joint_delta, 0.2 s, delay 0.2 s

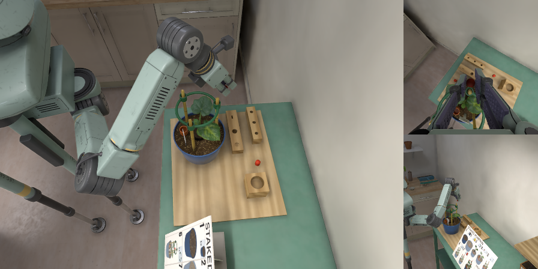R joints 82 106 -47 100 -68 98 10, 660 -163 344, 46 18 -87, 36 -93 0, 17. Torso joints 587. Base. Camera 500 -605 881, 9 49 -87, 97 -25 -4

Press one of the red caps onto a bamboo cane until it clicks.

R517491509519504502500483 B500500500
